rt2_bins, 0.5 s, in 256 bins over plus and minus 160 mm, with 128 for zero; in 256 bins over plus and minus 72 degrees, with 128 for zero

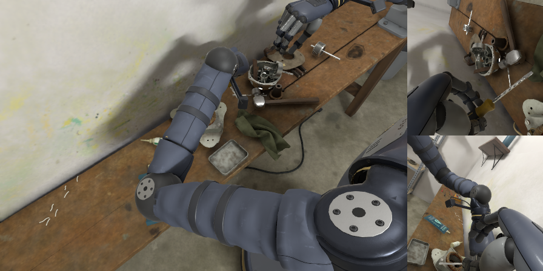R 427 -114 297, 7 51 -86, 19 84 51, 32, tips 15 24 124, 24 71 125, 6 70 125, -10 41 66, -21 39 59. L 546 -18 172, 55 -1 -84, 11 99 6, 16, tips 16 -31 124, 23 -62 125, 6 -62 125, -10 -41 61, -21 -40 56. Base. Camera 137 405 783, 41 -33 -85, -66 -75 -3

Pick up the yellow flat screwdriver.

0 128 129 128 128 128 128 170 128 128 128 128 128 128 128 128 128 128 128 128 128 128 128 106 151 141 137 97 109 253 127 128 128 128 128 128 128 128 128 128 128 128 128 128 128 128 128 128
